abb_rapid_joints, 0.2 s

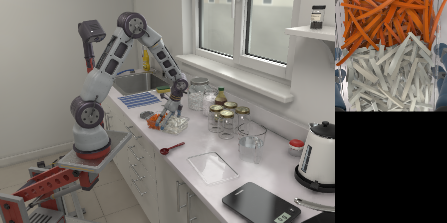R joints -46 30 118 26 44 -49, 506 367 955, -33 10 -94, 29 96 0, 126, tips 19 -79 142, 18 71 146, -18 72 145, -18 -82 140. Torso joints 464. Base. Camera 995 -1040 1638, -30 87 -39, 95 31 -5
MoveAbsJ [-45.8,30.1,118.5,26.1,44.1,-48.5], vmax, fine, tool0;
g_MoveTo 126.1;
Set_thumb [18.5,-79.0,142.5];
Set_index [18.4,70.7,146.0];
Set_middle [-18.4,72.3,145.1];
Set_ring [-18.4,-81.8,140.3];
Set_torso [463.6];
Set_base [0.0,0.0,0.0];

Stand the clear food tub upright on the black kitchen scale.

MoveAbsJ [-45.8,29.7,118.5,26.1,44.3,-48.5], vmax, fine, tool0;
g_MoveTo 118.0;
Set_thumb [18.5,-66.4,146.7];
Set_index [18.4,56.1,149.8];
Set_middle [-18.4,61.5,148.8];
Set_ring [-18.4,-71.8,144.9];
Set_base [-0.1,0.1,0.0];
